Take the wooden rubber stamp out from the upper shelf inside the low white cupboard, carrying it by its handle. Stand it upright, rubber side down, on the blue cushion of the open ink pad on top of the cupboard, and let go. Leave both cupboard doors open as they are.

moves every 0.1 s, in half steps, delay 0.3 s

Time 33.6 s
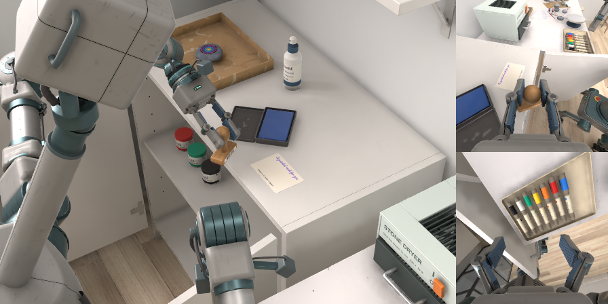C543 R488749419500600499511499401096e492729348 L489741525556552435425500434028e379728561

L572490568500478500500e609576496
L563492557502480500500e590544490
L548496538502486500500
L531500523502492500500
L514500512
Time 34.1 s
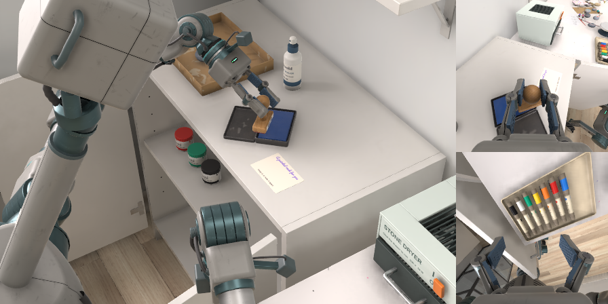C543 R488749419500600499511499401096e493729348 L510738544567553448439499421028e405750564

hold
hold
hold
hold
hold
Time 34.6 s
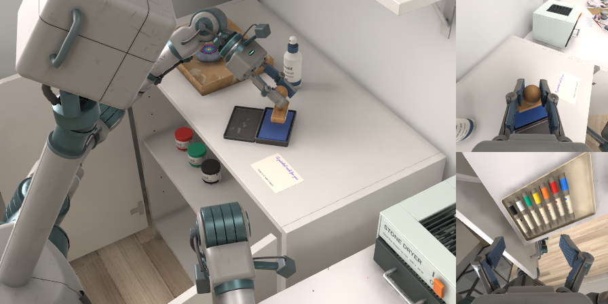C543 R488749419500600499511499401096e492729348 L518739550570554453444500417028e414753563

L497496496
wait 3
L494506499
L487516498
L487520498
L492522499
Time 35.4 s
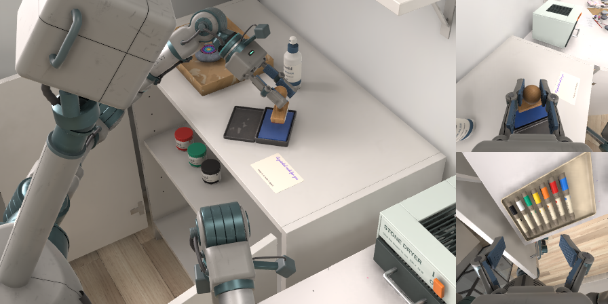C543 R488749419500600499511499401096e492729348 L518739550570554453444500417028e414753563

L496520499
L495514497
L497508496
L498504498
L498504498
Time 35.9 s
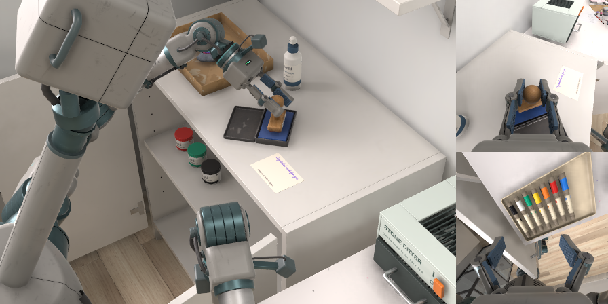C543 R488749419500600499511499401096e492729348 L517746551570553453444500417028e408753564

hold
hold
L498504498502500502539
hold
hold
L498496498
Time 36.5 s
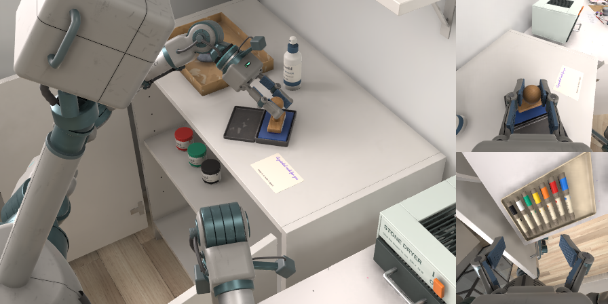C543 R488749419500600499511499401096e492729348 L516746550571553453444500417028e407752564

hold
hold
L492490501
L481478508
L468462516
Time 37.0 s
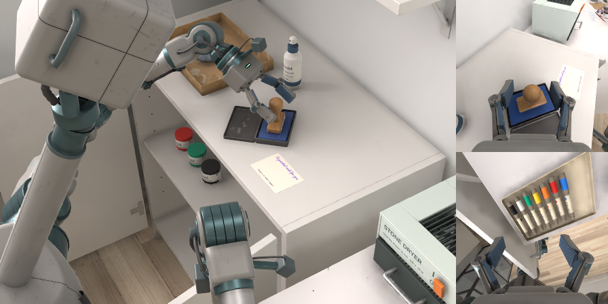C543 R488749419500600499511499401096e492729348 L516747551570554453444500417067e406752564

L457448522
L450438527
L450436527
L456442524
L466456516
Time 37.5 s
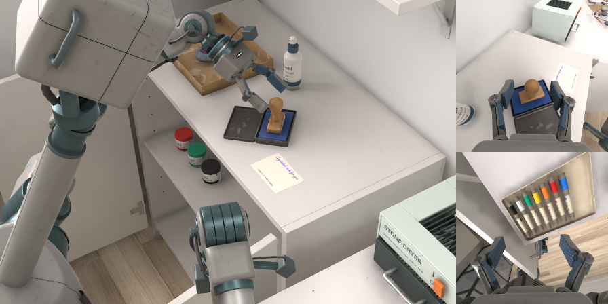C543 R488749419500600499511499401096e492729348 L511740554570554453444501417067e403749564

L479472510
L491486504
hold
hold
hold
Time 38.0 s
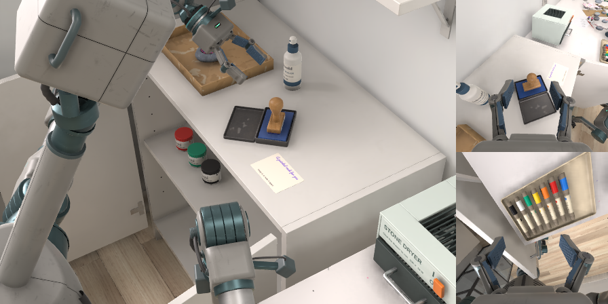C543 R488749419500600499511499401096e492729348 L501727561570554453444500417067e402746565

hold
hold
hold
hold
L497496496
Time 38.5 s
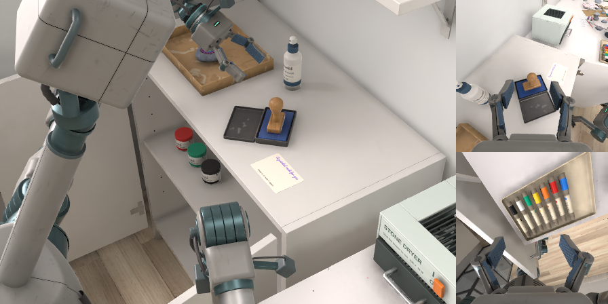C543 R488749419500600499511499401096e492729348 L501727561570554453444500417067e402746565

hold
hold
hold
hold
hold
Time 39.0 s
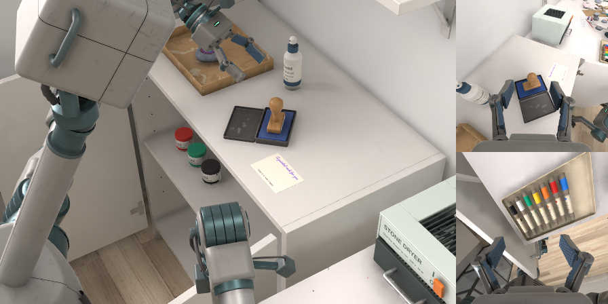C543 R488749419500600499511499401096e492729348 L501727561570554453444500417067e402746565

done
